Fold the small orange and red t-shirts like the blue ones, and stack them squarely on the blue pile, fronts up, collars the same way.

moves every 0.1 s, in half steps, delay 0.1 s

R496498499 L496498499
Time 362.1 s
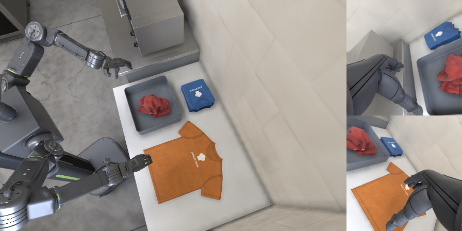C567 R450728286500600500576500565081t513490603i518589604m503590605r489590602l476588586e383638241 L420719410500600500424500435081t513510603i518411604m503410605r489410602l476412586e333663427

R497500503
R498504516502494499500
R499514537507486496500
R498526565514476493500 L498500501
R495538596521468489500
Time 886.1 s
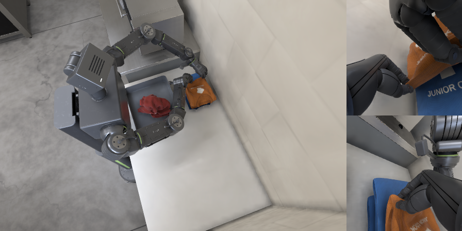C567 R508779432511599509531488594003t512527605i517542605m504542605r489541603l476540592e489724332 L537780442534594499434525571002t513473606i515459605m507459607r489462602l477460592e449699461

R493468496503498497500 L491466502500498500500
R490468500503498497500 L491466504
R489468502505498497500 L490466506502496500500
R488470505503498497500 L489470510
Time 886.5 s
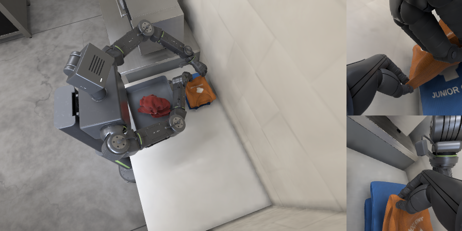C567 R508775432513599510530486594003t512527605i517542605m504542605r489541603l476540592e490724331 L537776443534594499434525571002t513473606i515459605m507459607r489462602l477460592e448696463

R488472507503498497500 L486472515
R485476511503498497500 L484476517
R485480513503498497500 L484478517500498500500
R485484511 L486482515
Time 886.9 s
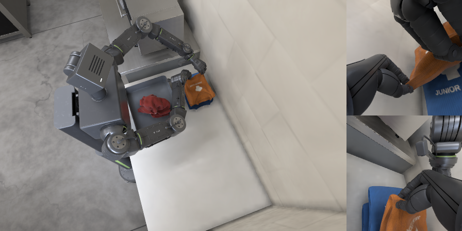C567 R506771434515598512528484595003t512527605i517542605m504543605r489541603l476540592e490723331 L534771445534594501433524570002t513473606i515459605m507459607r489462602l477460592e445691465

R488488507502500499500 L489486512
R491492502502500499500
hold
hold
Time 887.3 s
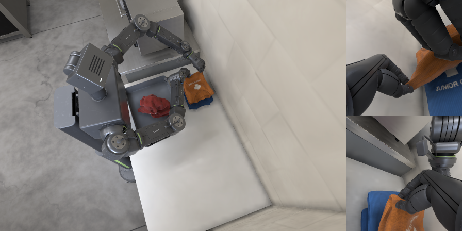C567 R504769435515598513528483594003t512527605i517542605m504543605r489541603l476540592e490723332 L533769447534594501432524569002t513473606i515459605m507459607r489462602l477460592e443690466

R499498498
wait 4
R499498496 L501498496
R502498492 L504498491 B500500502
R508498485500502500500 L510498484500502498500 B500501506
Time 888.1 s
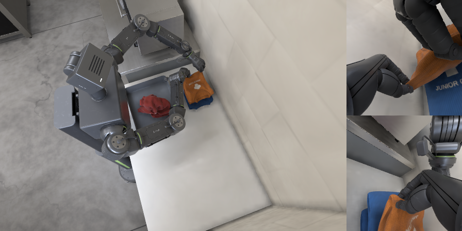C567 R505769435516598514528482594003t512527605i517542605m504543605r489541603l476540592e490723332 L533769447534594501432524569002t513473606i515459605m507459607r489462602l477460592e443690466

R513496479500504500500e512496486 L516498475500504498500 B500502510
R519498472500508500500e513498479 L523498466500506500500 B500502514
R523498464500510500500e517500471 L529498458500508500500 B500502517
R529498458500510500500 L535498451502510500500 B499502519
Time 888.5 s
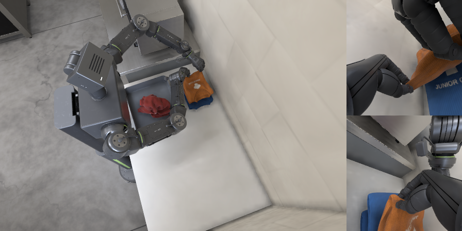C567 R504769436515598514527482595003t512527605i517542605m504543605r489541603l476540592e492722333 L532769448534594501432524569002t513473606i515459605m507459607r489462602l477460592e442691466

R534498453500510500500 L539496442502510500500 B499503521
R537498449500512500500 L542496438500512500500 B499503522
R538498447500512500500 L544496437500512500500 B500503523
R540498446500512500500 L545498435500512498500 B500503523
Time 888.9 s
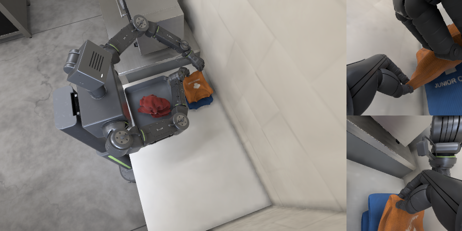C567 R503769437515598514527482595003t512527605i517542605m504543605r489541603l476540592e495723333 L532769449534594501431524569002t513473606i515459605m507459607r489462602l477460592e442691466

R540498446500512500500 L545498435500512498500 B500503523
R537498449500512500500 L542498438500512498500 B499503522
R534498453500512500500 L539498444500510500500 B499503520
R529498458500510500500 L535496449500510500500 B500502517
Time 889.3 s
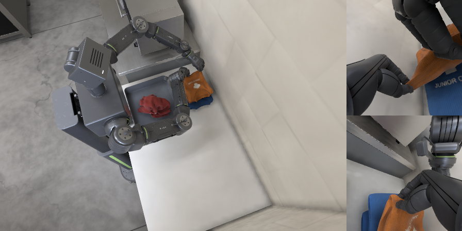C567 R504769436515598514527483595003t512527605i517542605m504543605r489541603l476540592e498724333 L532769449534594501432524569002t513473606i515459605m507459607r489462602l477460592e441692464

R525498465500508500500 L529498456500508500500 B500502514
R522498470500506500500 L525498465 B500501511
R516498477500506500500 L516498475500504500500 B500501507
L508498485
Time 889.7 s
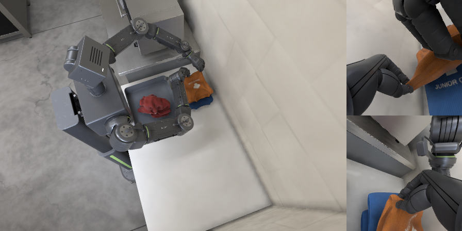C567 R504769436515598514527483595003t512527605i517542605m504543605r489541603l476540592e500725333 L533769448534594501432524569002t513473606i515459605m507459607r489462602l477460592e441693463

hold
hold
L501498496
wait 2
L499498498
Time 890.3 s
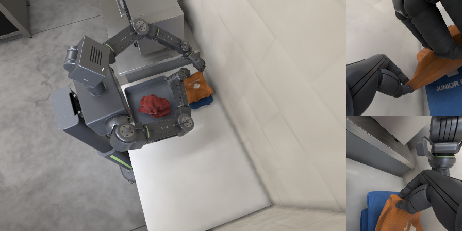C567 R505769435515598513528483594003t512527605i517542605m504543605r489541603l476540592e501725332 L533769447534594501432524569002t513473606i515459605m507459607r489462602l477460592e442693462

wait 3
R498502501 L498500501
R494506507 L496504507
R492512515 L492510515
R489516520 L491516520
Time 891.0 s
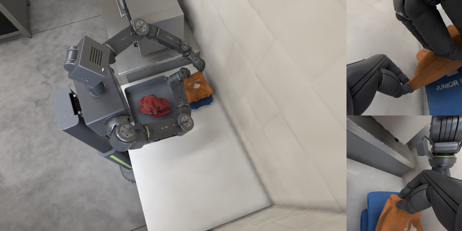C567 R505770436515598513528483594003t512527605i517542605m504543605r489541603l476540592e500725333 L533770448534594501432524569002t513473606i515459605m507459607r489462602l477460592e442693462

R488520522 L490520522
R488524522 L490524522
R488526522 L490526522
R489528520 L491526520
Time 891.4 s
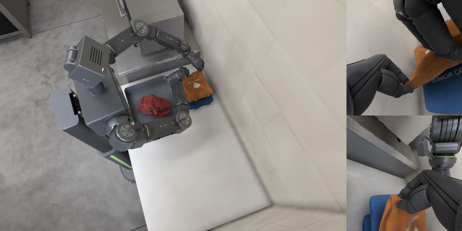C567 R503773440515598513528483594003t512527605i517542605m504543605r489541603l476540592e498726336 L532773451534594501432524569002t513473606i515459605m507459607r489462602l477460592e441696462

R489528518e484502525 L491528520
R492530517e486498525 L491530518
R492530517e488494526 L494532517502500500500
R494530515e488494524 L497530514
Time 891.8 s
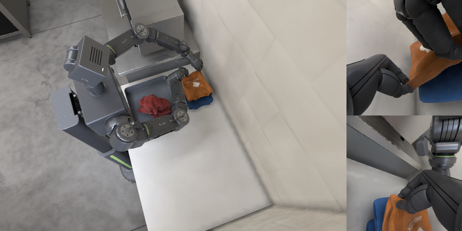C567 R502779443515598513528483594003t512527605i517542605m504543605r489541603l476540592e495727341 L530779455534594501432524569002t513473606i515459605m507459607r489462602l477460592e441701461

R495526511e487498519 L496526509
R496522507e488500516 L496520507
L497512503
R496506501
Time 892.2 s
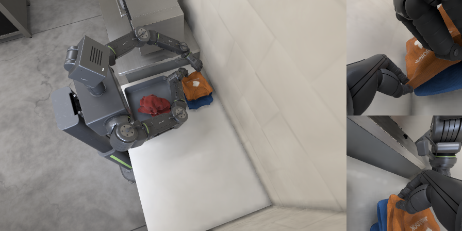C567 R502782445515598513528483594003t512527605i517542605m504543605r489541603l476540592e493727343 L530782457534594501432524569002t513473606i515459605m507459607r489462602l477460592e441704460

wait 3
L499498498
hold
hold
R497500497 L498502500
R495504497 L496506499
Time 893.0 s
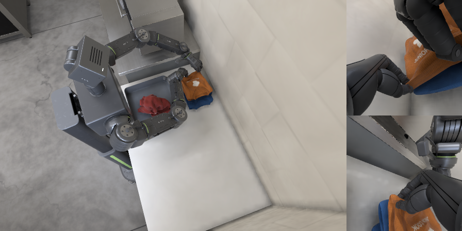C567 R501783445515598513528483594003t512527605i517542605m504543605r489541603l476540592e493727344 L530783457534594501432524569002t513473606i515459605m507459607r489462602l477460592e441705460

R492508498 L496508499
R492510498 L494510499
R492508498
hold
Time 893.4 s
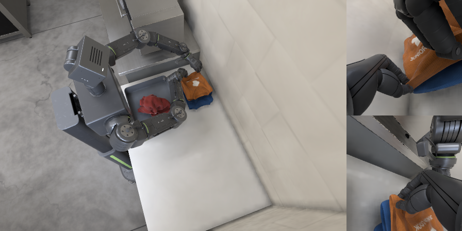C567 R501784446515598513528483594003t512527605i517542605m504543605r489541603l476540592e492727344 L530784457534594501432524569002t513473606i515459605m507459607r489462602l477460592e441706459

L499500498
hold
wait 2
Rt503524491i499487494m500495497r501496498l500501500 Lt503473490i501510496m497508496r500499501l500499500
Rt502512495i501498498m500503499r500505499l499506501 Lt501486495i501501499m497500498r499491502l498493501
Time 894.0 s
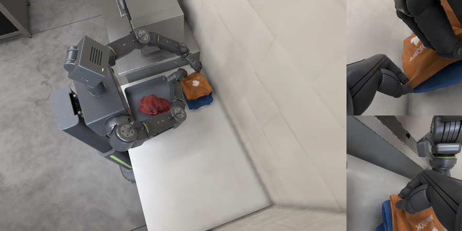C567 R500785446515598513528483594003t512527605i517542605m503543605r489541603l476540592e492728344 L529785457534594501432524569002t513473606i515459605m506459607r489462602l477460592e441707459

Rt501498499i499514501m500513500r500513499l499518501 Lt500501498i502487501m499487500r498482501l499482501
Rt501491499i497518500m500514499r501513499l500520500 Lt500508499i502482501m501483499r499482500l500481500
Rt501489500i498517499m500514499r501513499l502514499 Lt500511500i502481500m500484499r501489499l501488499
Rt500491500i499508499m500507500r501509499l501506499 Li501487498r502493499l501493499
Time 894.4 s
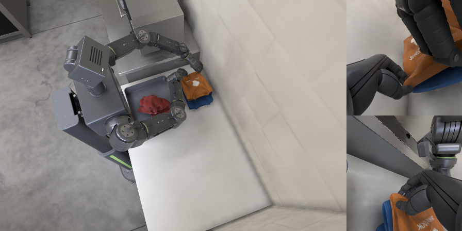C567 R500785446515598513528483594015t512525604i518553606m503554605r488553603l475556593e492728344 L529785458534594501432524569013t513474604i517449606m504449606r488446603l475444593e441707459

Rt500497501i500502500r501504499l501502499 Lt500503500i500496499l501497500
Li500501500m500499500l501498500
Rt500501500
hold
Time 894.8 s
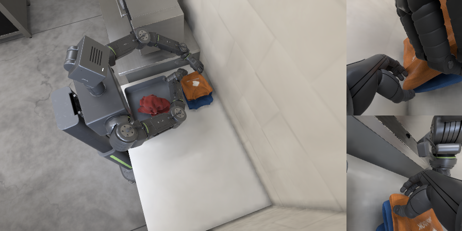C567 R500785446515598513528483594029t513519604i518560605m503561605r490561602l477562592e492728344 L529785458534594501432524569030t512482604i518440606m503440605r490440602l477438592e441707459

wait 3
L499496498
R499496498
R499494498 L499494498
R499492498 L499492498
R499490496 L499490498
R499490496 L497488497
